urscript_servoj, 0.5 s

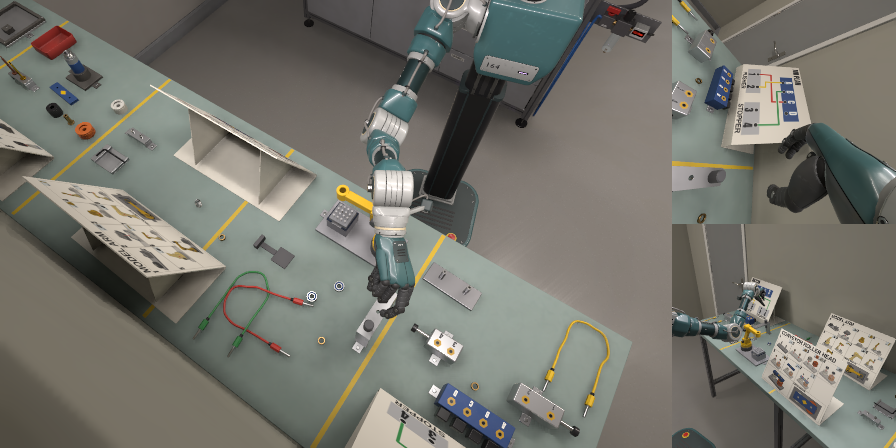R joints 58 12 -19 73 28 -67 -37, 779 -121 270, 51 -23 -83, 67 71 21, 46, tips 15 16 124, 24 77 126, 6 77 126, -10 40 66, -22 39 59. Torso joints 761. Base. Camera 1037 -130 1076, -43 -14 -89, -33 94 0
servoj([1.0053, 0.2157, -0.3337, 1.2796, 0.4800, -1.1740, -0.6515])
rq_move(132)
set_thumb([0.015, 0.016, 0.124])
set_index([0.024, 0.077, 0.126])
set_middle([0.006, 0.077, 0.126])
set_ring([-0.010, 0.040, 0.066])
set_little([-0.022, 0.039, 0.059])
set_torso([0.761])
set_base([0.000, 0.000, 0.0000])

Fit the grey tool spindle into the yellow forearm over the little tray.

servoj([1.1288, 0.1576, -0.3996, 0.8552, 0.5713, -1.1643, -0.7207])
rq_move(131)
set_torso([0.760])
set_base([0.000, 0.000, 0.0001])
